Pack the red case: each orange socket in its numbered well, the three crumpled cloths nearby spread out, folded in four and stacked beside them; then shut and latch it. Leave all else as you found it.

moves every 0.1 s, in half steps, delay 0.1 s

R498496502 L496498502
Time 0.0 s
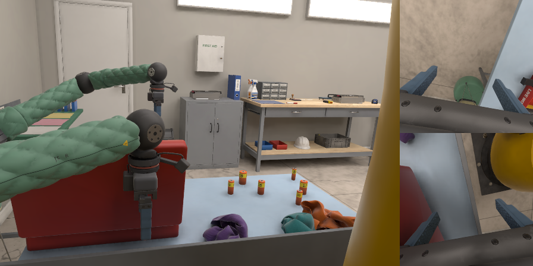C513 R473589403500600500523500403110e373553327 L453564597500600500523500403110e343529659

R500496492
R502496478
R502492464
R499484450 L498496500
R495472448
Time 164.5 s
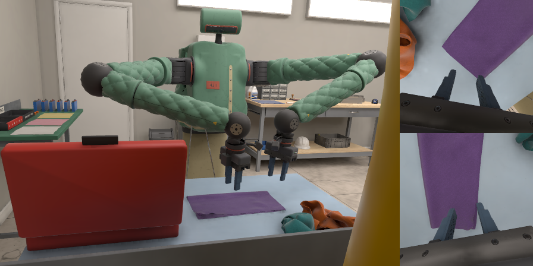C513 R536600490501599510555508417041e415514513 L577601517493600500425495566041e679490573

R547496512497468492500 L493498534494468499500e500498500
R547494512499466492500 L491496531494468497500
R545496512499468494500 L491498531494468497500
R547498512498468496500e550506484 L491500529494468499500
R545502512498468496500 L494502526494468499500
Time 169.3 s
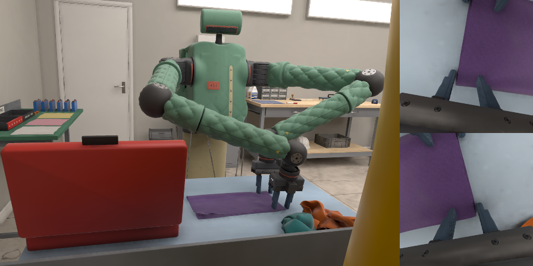C513 R579624500492599512598505521041e464529505 L571624531498599486402495479028e678509570

L498500502
hold
hold
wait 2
R496498502 L498496502
R492492501502498498500 L494490501500500498500
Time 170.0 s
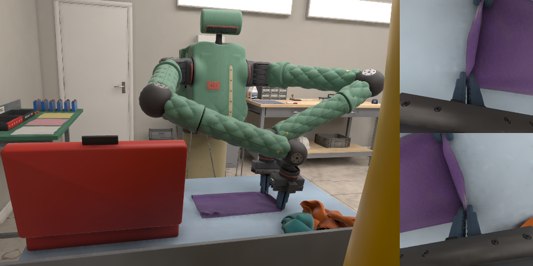C513 R579624500492599512598506521005e464528505 L571624531498599486402495479005e678510570

R488480501502498496500 L490478499
R484466499e486486499 L486466499500500496500
R480454498500500496500 L480456500501500494500
R474448498501500494500 L476446500
R466444495503500494500 L470442497500500496500e478468480
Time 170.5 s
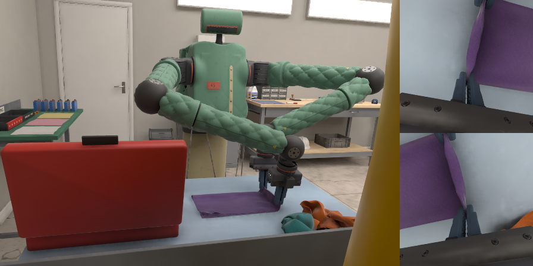C513 R575616499494599513598503522005e456524505 L568616530501599486402498478005e675504567

R462440493502502496500 L466442495500502496500e470464475
R455436490500504498500 L461436491500504496500e470464475
R449438491500506498500 L457438492502506498500e470470477
R445434491502506498500 L453436492500506498500e466468475
R443436491502506500500 L451436492500506500500e466470477
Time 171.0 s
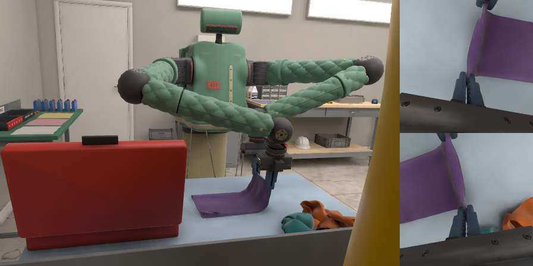C513 R562599496498599514598499518005e441515506 L557598528503599486402500482005e667493561

R443436487500508500500 L451436490500508500500e468470479
R443436489500508500500 L451436490500508500500e466472479
R443434489500508500500 L451436492500508500500e464472479
R445436491500508500500 L453438492500508500500e466474481
R445438489500508502500 L453436492500508500500e467472483
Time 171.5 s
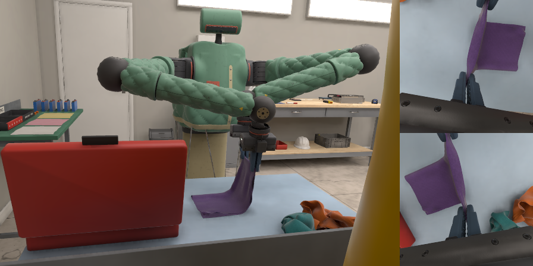C513 R547582492499599514599499511005e425505510 L543581524501599486401500489005e658483556

R445436489502508502500 L453436492500508500500
R445436491502510500500 L455436492500510500500
R445436491500512500500 L461436491500514500500
R446436493500516500500e460476519 L463436491500518500500
R446434493500520500500e460470521 L467434489500520500500
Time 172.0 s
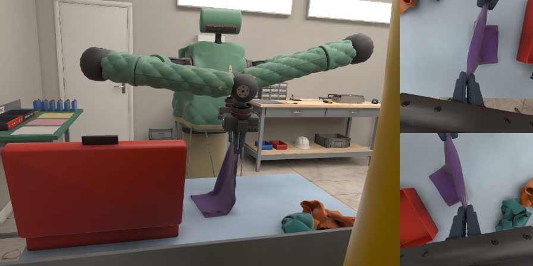C513 R531565489501599514600499500005e409498516 L531564521500599486400500501005e649474553

R446438495500524502500 L473438490500524500500
R444436495500528502500 L473436490500528500500e484482497
R446438497500530500500 L475438488500528500500e484482497
R444434495500530500500 L475434488500530500500
R444436495502530500500 L477436488500530500500
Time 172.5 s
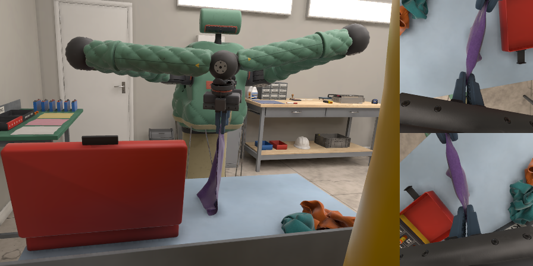C513 R517550487504599514597499478005e395490524 L524549518497599487403500523004e645467553

R450440498502528500500 L479440490500528500500
R470462499500518502500 L486462495500518502500
R492484501 L498486500
hold
L504498502
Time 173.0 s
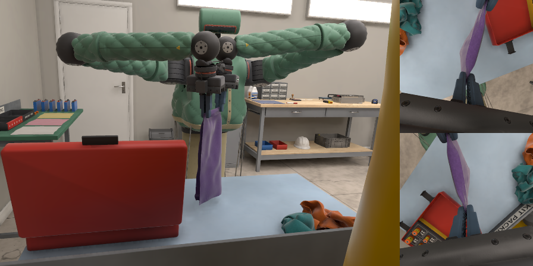C513 R508540486505599513593500462005e389488528 L520540515494599488408500538004e644465553

hold
hold
R501496506 L499496506
L501496506
R504496504
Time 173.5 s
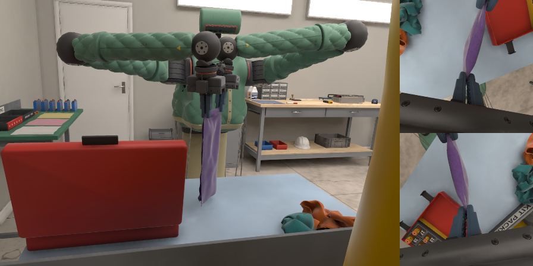C513 R508540487506599513593500462005e389488529 L520540516494599488408500538004e644465553

hold
hold
hold
R476474502500514500500e487492511 L488474497498514500500
R450452500500526500500e465486527 L475452490498526500500
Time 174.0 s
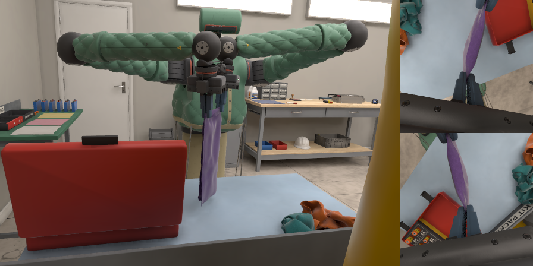C513 R508540487505599513592500461005e387487530 L520539515494599488408500539004e643465553

R434448498500530500500e459490533 L465450489500530498500
R432460500500530500500 L459460484500532500500
R430472498500532500500 L456472478500532500500e460512476
R432482498500532500500 L454484476500532500500e452514474
R428490500502532502500 L448490473500532500500
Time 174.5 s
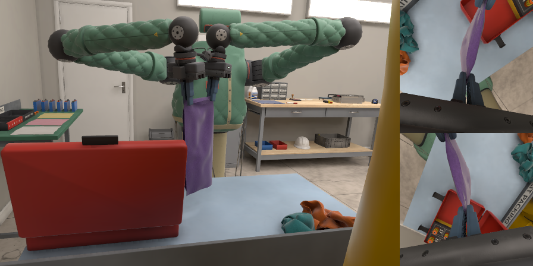C513 R487529485510599511575499434005e372486542 L508529509491599490425500566004e634464549

R426494501502532502500 L446494475500530502500
R424494501500532500500e454512546 L444496475498532502500
R421494503500532500500 L444496477498532500500
R421494503500532502500 L442494477498532500500
R423496503500532502500 L442496475500532500500e434524474
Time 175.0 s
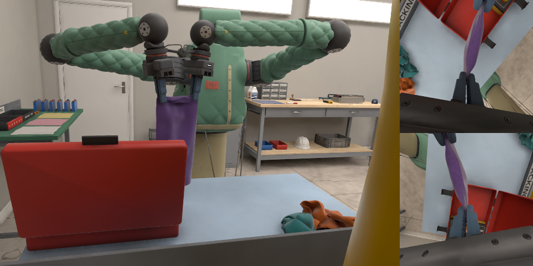C513 R468529485512599508555500417005e359490556 L493528502489599493445500584004e620469542

R426498501500530500500 L446498475500530500500
R428498500500528500500 L446498477498528502500
R434500500500524502500 L448500479498524502500
R438502501500520502500e477508534 L449502481500520500500
R442506499500516500500 L451506486500514500500
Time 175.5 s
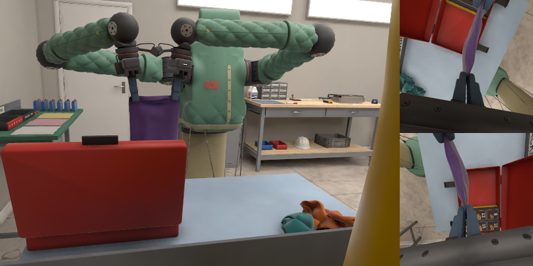C513 R448530484514599505533500405005e349494569 L478529495487599496468500595004e604473537

R446506499500512500500 L453508490498512500500e439520487
R458514500500508502500 L462514493498508500500e447518489
R468518501500506502500 L470518495498506502500e455522490
R478526502 L480526498500504502500
R486530503500502500500 L490530501
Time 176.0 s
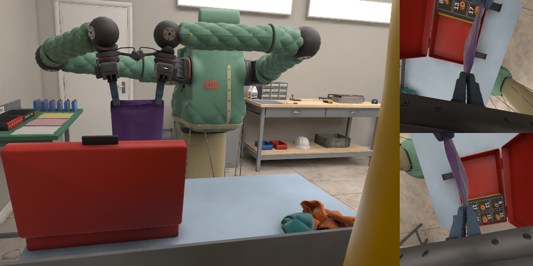C513 R435535484514599504524501403005e345497576 L466534492486599497477500597004e594477535

R494534503 L496534502
R500534504 L500536504
R502530504 L501532506
R502522504 L504522504
R500514504 L504514504
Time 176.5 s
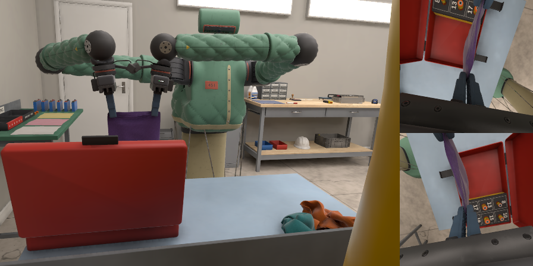C513 R434544484514599504524501403005e344500578 L465543492486599497477500597004e593482534

R500506504 L504510504e484510497
R502500502 Le482508496
R502498502
hold
hold
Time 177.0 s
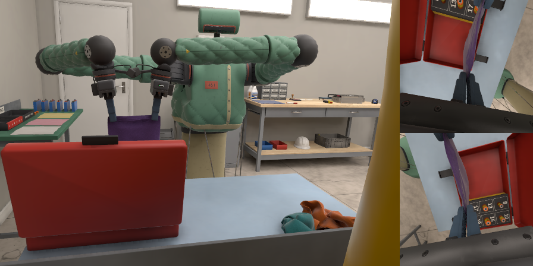C513 R434546484514599504524501403005e344500578 L465545492486599497477500597004e594482534

hold
hold
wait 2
R502498502 L502500502
R502500502498502502500 L504502500
R504504498 L504508496
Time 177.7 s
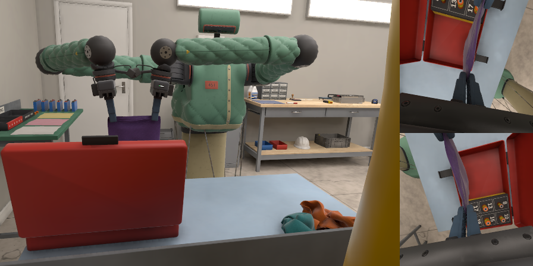C513 R434547484514599503523500403005e344500578 L465546492486599497477500597004e593483534

R506508497 L507512495498502500500
R507514491500502500500 L507516489
R507520487 L508520481
R508522481 L508524477
R508522475 L508524475
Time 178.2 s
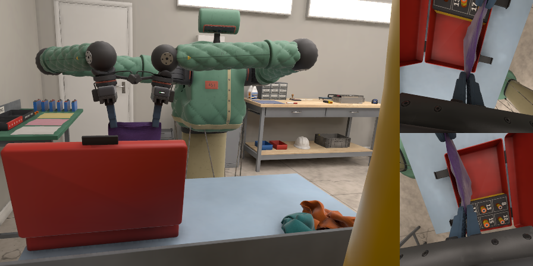C513 R435552480514599504523500403005e346501575 L466552487486599497477500597004e593487533

R509524471 L508526473e476526494
R511528469 L511528469
R511530469 L511530469
R509532467e523500462 L511534467
R509534467e526500460 L509536467
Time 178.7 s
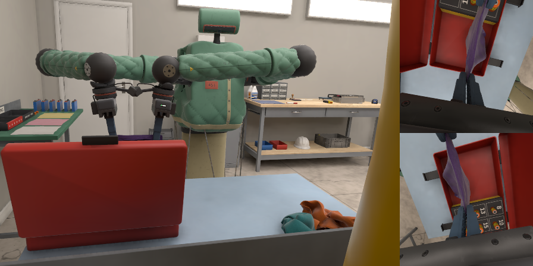C513 R437561469514599504523500403005e350501567 L469562477486599497477500597004e592493532

R509538465e528500458 L511538465
R509540465e528508458 L511538465
R511536467e530510456 L511538467
R511538467 L511538467
R509540465 L511540465
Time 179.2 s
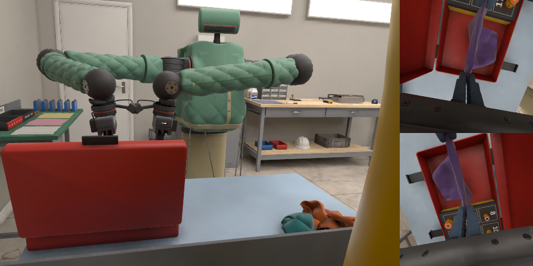C513 R440573459514599504523501403005e356502559 L471573467486599497477500597004e589500531

R509536465 L511538465
R509536465 L511538467
R509538467 L511538467e456536496
R509536467 L509536469
R506528472 L508528473
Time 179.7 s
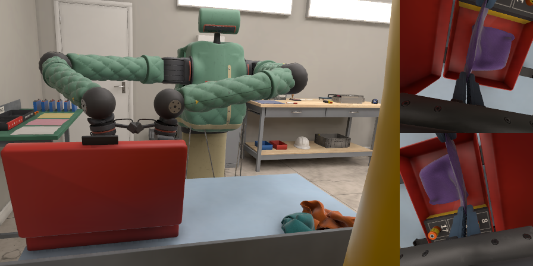C513 R442584450514599504523501403005e362505551 L473584457486599497477500597004e585508531

R508522479 L508522479
R505514488e524506474 L507514489
R505506494 L505506494
R502498498 L502500500
L502498502
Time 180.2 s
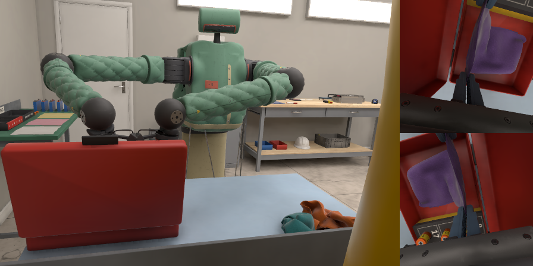C513 R443588446514599503523500403005e365506547 L474588453486599496477500597004e583511531

hold
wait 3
L504496502
R504494502 L506496503
hold
L504496502500500498500
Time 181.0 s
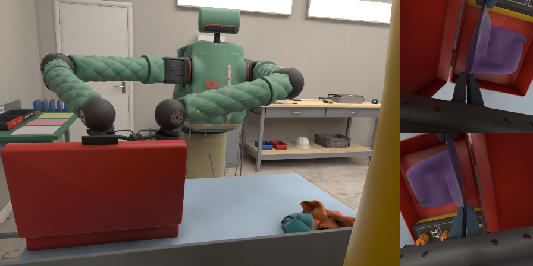C513 R443588446514599503523500403005e365506547 L475588453486599496477500597004e583511531

hold
hold
L502496504
hold
R499492506 L501492506
R499486510 L501486510
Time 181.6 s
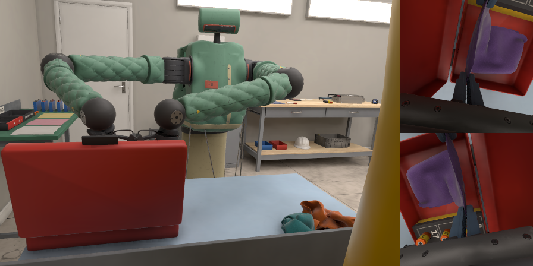C513 R443588446514599503523500403005e365506547 L474588453487599497477500597004e583511531

R499476516 L501476516
R498468522 L498468522
R496458528 L495458530
R493452534e502502496 L495450536e492482499
R493446538500500502500e489488515 L495446538e492480499
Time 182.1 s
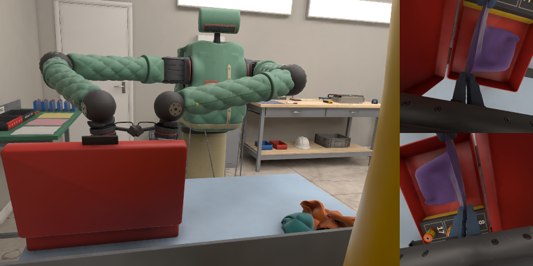C513 R442581451514599503523500403005e361504552 L473580458487599496477501597004e586505531

R495442540e486486517 L493444538e492482501
R493440539e486488519 L493442539e494480501
R493444539e488492517 L492442541e494478501
R495440540 L493440539e492482501
R495438540500500500500 L495438538e490478501
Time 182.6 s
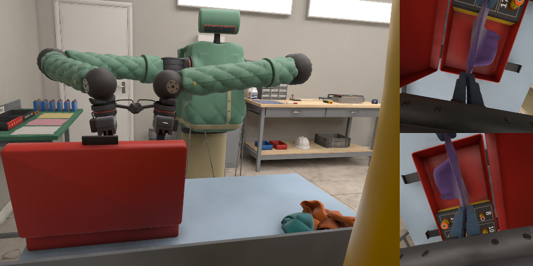C513 R439564462513599503523500403005e354500561 L471564469487599496477501597004e590495532

R495438536 L495438536e494478503
R497434534 L495434534e490474503
R499428530 L497430530e488474503
R499426530 L497426530e488476503
R500424528 L500424528e488476503
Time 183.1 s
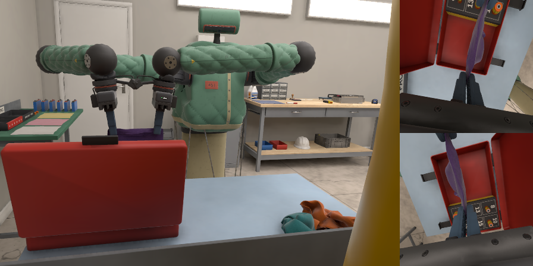C513 R438549469513599502523499403005e350497567 L469549477487599496477501597004e592485533

R502424526 L502424526e490470505
R507430531502500500500 L505430531502500502500e494476503
R513440535504500500500 L513440535504500502500e506484505
R522452544506502501500 L524452542506502503500
R534466551508502503500 L532466551508502501500
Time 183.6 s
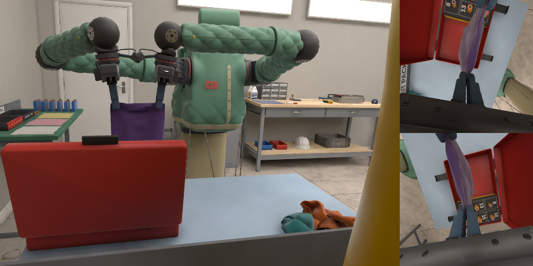C513 R440530479513599505523501403005e349494569 L471530486486599499477498597004e597476535

R543480558510500503500 L541478558510502501500
R551490565512500503500 L551490563512502503500
R554496569514502503500 L554496567514500503500e552518505
R556496571516502503500 L556498571516500503500e554518507
R556498571516500501500 L556498573516502503500e552524507
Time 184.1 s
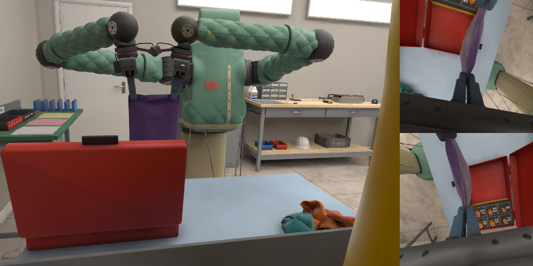C513 R452528494510599513522511403005e351492566 L483528500484598508478489597004e614477538

R556500571514500501500 L556500571516502503500e553526509
R556498569514502503500e518486475 L556500569514502501500
R556498571516502503500 L556500571514502501500
R556500571514502503500 L554500571516502503500
R552502571514500501500 L552502569516500503500
